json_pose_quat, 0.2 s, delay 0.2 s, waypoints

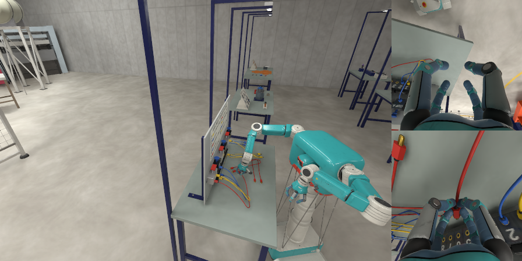R 502 -241 86, 10 -21 -97, 92 -35 17, 13, tips 0 -10 122, 8 0 122, 0 16 122, -18 0 122. L 378 267 319, 20 -5 -98, -54 83 -15, 44, tips 0 28 123, 29 0 123, 0 -29 123, -29 0 123. Base. Camera 1035 989 1230, -11 -87 -48, -99 13 -2
{"right": {"position": [0.502, -0.241, 0.086], "rotation": [0.117, 0.822, 0.557, -0.016], "gripper": 0.013, "thumb": [0.000, -0.010, 0.122], "index": [0.008, 0.000, 0.122], "middle": [0.000, 0.016, 0.122], "ring": [-0.018, 0.000, 0.122]}, "left": {"position": [0.378, 0.267, 0.319], "rotation": [0.089, -0.290, 0.951, -0.053], "gripper": 0.044, "thumb": [0.000, 0.028, 0.123], "index": [0.029, 0.000, 0.123], "middle": [0.000, -0.029, 0.123], "ring": [-0.029, 0.000, 0.123]}, "base": [0.000, 0.000, 0.000]}

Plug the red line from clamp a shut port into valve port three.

{"right": {"position": [0.559, -0.269, 0.086], "rotation": [0.118, 0.643, 0.756, 0.014], "gripper": 0.000, "thumb": [0.000, 0.011, 0.107], "index": [-0.020, 0.000, 0.099], "middle": [0.000, -0.013, 0.102], "ring": [0.012, 0.000, 0.102]}, "left": {"gripper": 0.045, "thumb": [0.000, 0.029, 0.123]}}
